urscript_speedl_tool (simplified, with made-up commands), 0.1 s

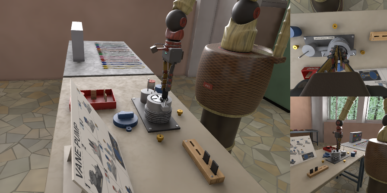R 124 350 852, -1 100 -1, 29 0 -96, 4. Base. Camera 515, 3 43 90, 100 -7 0

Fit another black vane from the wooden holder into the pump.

speedl(in_tool([0.008, 0.000, 0.053, 0.00, 0.00, 0.00]), a=5)
rq_move(255)
set_base([0.000, 0.000, 0.00])
